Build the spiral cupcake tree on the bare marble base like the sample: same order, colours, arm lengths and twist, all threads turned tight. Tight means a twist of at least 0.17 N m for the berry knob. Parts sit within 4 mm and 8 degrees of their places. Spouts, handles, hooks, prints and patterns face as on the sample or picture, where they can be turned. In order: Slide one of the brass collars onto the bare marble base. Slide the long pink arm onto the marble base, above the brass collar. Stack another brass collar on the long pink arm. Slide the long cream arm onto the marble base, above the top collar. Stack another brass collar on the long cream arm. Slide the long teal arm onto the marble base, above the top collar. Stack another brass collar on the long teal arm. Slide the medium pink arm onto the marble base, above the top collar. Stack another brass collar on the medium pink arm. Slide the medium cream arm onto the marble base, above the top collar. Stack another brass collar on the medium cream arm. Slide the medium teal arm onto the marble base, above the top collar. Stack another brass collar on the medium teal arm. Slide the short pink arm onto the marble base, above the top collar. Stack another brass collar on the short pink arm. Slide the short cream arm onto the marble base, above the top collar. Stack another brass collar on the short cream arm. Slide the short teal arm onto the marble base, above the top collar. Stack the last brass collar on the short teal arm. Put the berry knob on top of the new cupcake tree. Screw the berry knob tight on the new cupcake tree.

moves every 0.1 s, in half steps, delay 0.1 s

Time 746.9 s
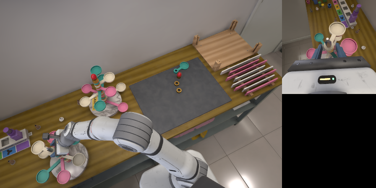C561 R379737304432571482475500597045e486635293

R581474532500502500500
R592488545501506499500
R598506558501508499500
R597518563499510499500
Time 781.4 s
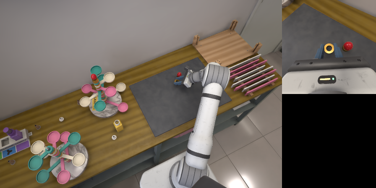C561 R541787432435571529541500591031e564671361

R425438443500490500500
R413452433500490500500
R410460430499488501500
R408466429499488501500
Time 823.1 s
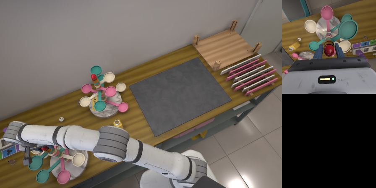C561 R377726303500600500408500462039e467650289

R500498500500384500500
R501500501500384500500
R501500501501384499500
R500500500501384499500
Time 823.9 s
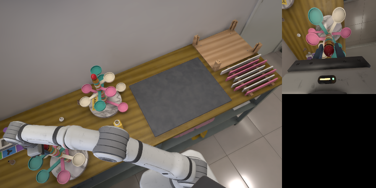C561 R377726303501600500541500409039e467650289

R500500500500384500500
R500500500501384501500
R500500500501384501500
R500500500500384500500
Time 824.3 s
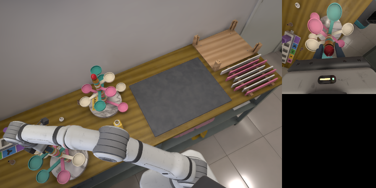C561 R377726303500600500594500465039e467650289

R500500500500384500500
R500500500500386500500
R501498499500386500500
R501498499500384500500
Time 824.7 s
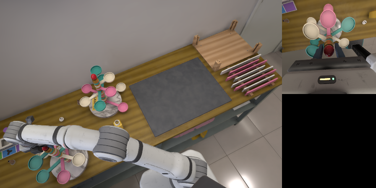C561 R377726303500600500591500542039e467650289

R500500500500384500500
R500500500500392500500
R500500500500428500500
R500500500501468501500
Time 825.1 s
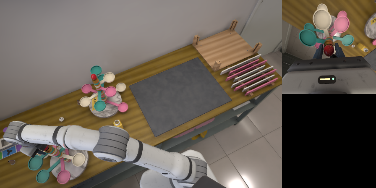C561 R377726303501600499537500593039e467650289

hold
R500498500500500500489
hold
R500500500
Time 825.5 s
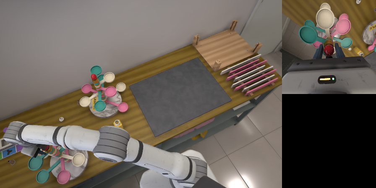C561 R377726303500600500531500595039e467650289

hold
hold
hold
R501500499500544500500
R500500500500590500500
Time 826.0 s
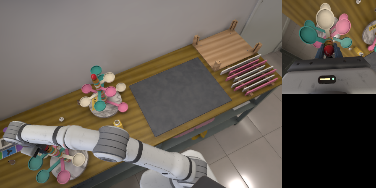C561 R377726303500600500532500595031e467650289

R500500500500614500500
R500500500500616500500
R500500500500616500500
R500500500500616500500
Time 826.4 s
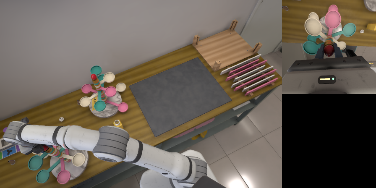C561 R377726303500600500589500546031e467650289

R500500500500616500500
R500500500500616500500
R500500500499616501500
R500500500499616501500
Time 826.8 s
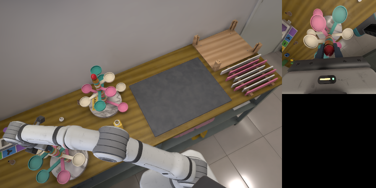C561 R377726303501600500598499478031e467650289

R500500500500616500500
R500500500500616500500
R500500500500616500500
R500500500500616500500
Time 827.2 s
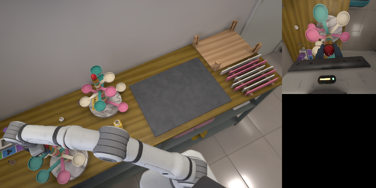C561 R377726303500600500553500415031e467650289

R500500500500616500500
R500500500500616500500
R500500500500616500500
R500500500500616500500
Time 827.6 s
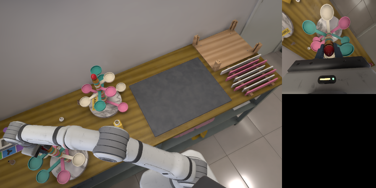C561 R377726303501600500476500403031e467650289

R500500500499616501500
R500500500499616501500
R500500500500616500500
R500500500500616500500
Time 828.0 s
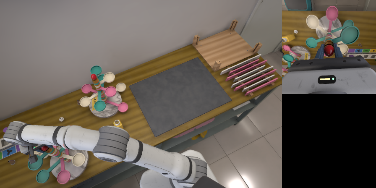C561 R377726303500600500409500458031e467650289

R500500500500616500500
R500500500500616500500
R500500500500616500500
R500500500499618501500
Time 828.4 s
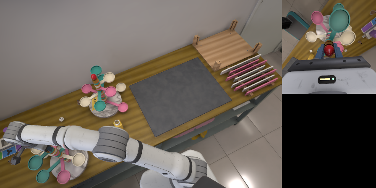C561 R377726303501600500406501535031e467650289

R500500500499618501500
R500500500500616500500
R501500501500616500500
R501500501500608500500
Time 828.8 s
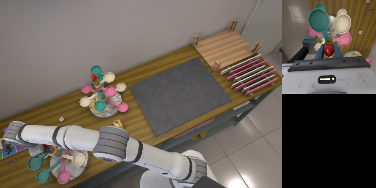C561 R377726303500600500460500592030e467650289

R500500500500572500500
hold
R500500500500484500497
hold
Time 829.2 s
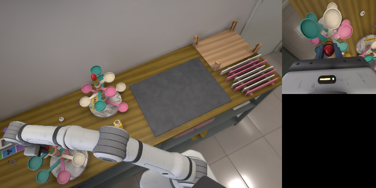C561 R377727303500600500500500600031e467650289

hold
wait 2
R500500500500498500509
hold
hold
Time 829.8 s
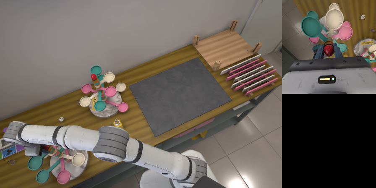C561 R377727303500600500491500600030e467650289

hold
R500498500500480500500
R500498500500440500500
R500500500500402500500
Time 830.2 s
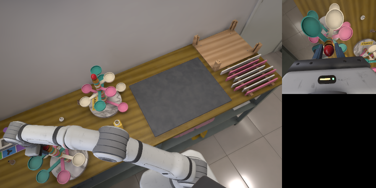C561 R377727303500600500487500599039e467650289

R500500500500386500500
R500500500500384500500
R500498500500384500500
R501500499500384500500
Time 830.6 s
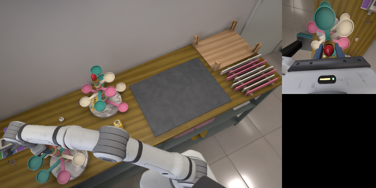C561 R377727303500600500432500573039e467650289

R501500499500384500500
R500500500500404500500
R500498500500444500500
hold
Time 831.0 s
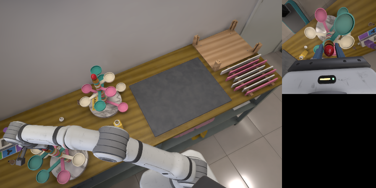C561 R377727303500600500400500496039e467650289

hold
R500500500500502500489
hold
hold
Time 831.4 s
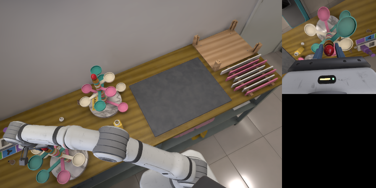C561 R377726303500600500401500488039e467650289

hold
hold
hold
R500500500500526500500
R500500500500550500500
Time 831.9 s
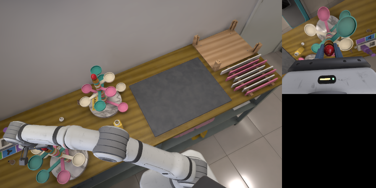C561 R377726303500600500401500489030e467650289

R500500500500552500500
R500500500500538500497
R500498500500520500500
hold
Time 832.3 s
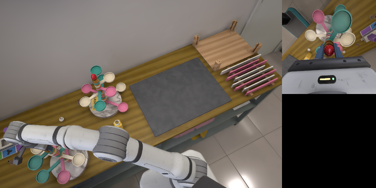C561 R377727303501600500402501519031e467650289

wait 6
R500496500
hold
hold
R500496500500510500500
R500496500500518500500
R501496499500520500500
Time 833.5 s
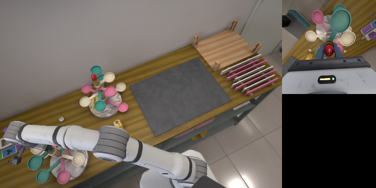C561 R377727303501600500403501524031e467650289

R501496499500514500500
R501496499500508500500
hold
hold
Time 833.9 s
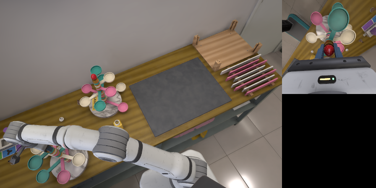C561 R377727303501600500405501531030e467650289

R500496500500502500525
hold
hold
R501498499
R501502499500502500500
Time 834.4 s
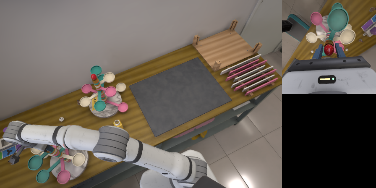C561 R377726303500600500405501531042e467650289

hold
R500496500
R501482501
R501462501
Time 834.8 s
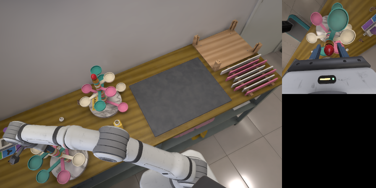C561 R377726303500600500405501532055e467650289

R500440500
R501426499
R511424497
R524428494
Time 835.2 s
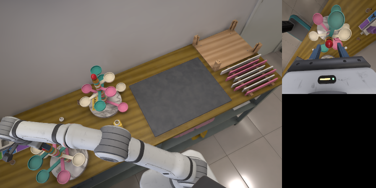C561 R378714303500600500405500532055e469648289

R545440489
R557456484
R556468486
R545476489
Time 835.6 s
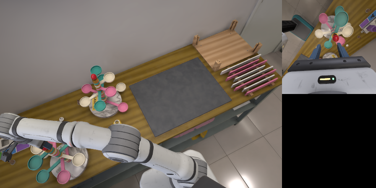C561 R386703301500600500405500532055e476641287

R528486493
R518492495
hold
hold
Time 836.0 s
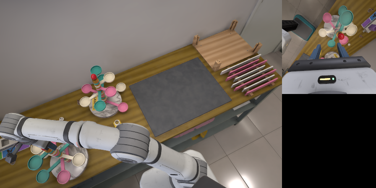C561 R392700300500600500405500532055e483636286

hold
hold
hold
hold
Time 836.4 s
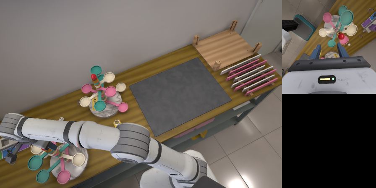C561 R392700300500600500405501532055e483636286

hold
hold
hold
hold
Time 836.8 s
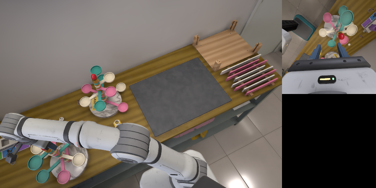C561 R392700300500600500405501532055e483636286

done
